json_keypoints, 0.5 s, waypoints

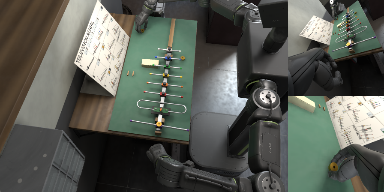R 624 -376 27, 0 0 -100, 67 74 0, 20, tips 13 23 105, 20 55 105, 5 56 105, -8 34 56, -18 33 50. L 423 432 189, 0 0 -100, -51 86 0, 3, tips 15 -28 91, 15 -51 92, 5 -37 62, -9 -34 56, -18 -33 50. Base. Camera 419 700 1122, 10 -49 -87, -99 -16 -2
{"right": {"points": [624.6, -375.9, 146.8, 610.6, -390.8, 26.9, 637.3, -361.1, 26.8], "thumb": [13.0, 23.0, 104.6], "index": [19.9, 55.3, 105.4], "middle": [5.1, 55.7, 105.2], "ring": [-8.4, 33.7, 55.7], "little": [-18.0, 32.8, 50.2]}, "left": {"points": [423.0, 432.5, 309.4, 416.8, 442.4, 189.4, 428.6, 422.3, 189.4], "thumb": [14.6, -28.1, 90.6], "index": [15.0, -51.4, 92.3], "middle": [4.8, -36.6, 62.3], "ring": [-8.7, -33.6, 55.6], "little": [-18.1, -32.8, 49.8]}, "base": [0.0, 0.0, 0.000]}

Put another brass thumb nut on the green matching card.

{"right": {"points": [619.1, -358.5, 184.7, 612.9, -366.2, 64.7, 625.1, -350.3, 64.7], "thumb": [17.0, 59.2, 86.0], "index": [17.0, 35.1, 97.1], "middle": [4.1, 37.4, 96.0], "ring": [-8.4, 33.7, 52.2], "little": [-17.0, 32.9, 46.6]}, "left": {"thumb": [14.6, -28.6, 90.6], "index": [15.0, -51.1, 92.2], "middle": [4.7, -36.0, 62.0], "ring": [-8.7, -33.5, 55.5], "little": [-17.9, -32.8, 49.9]}, "base": [0.0, -0.1, 0.000]}
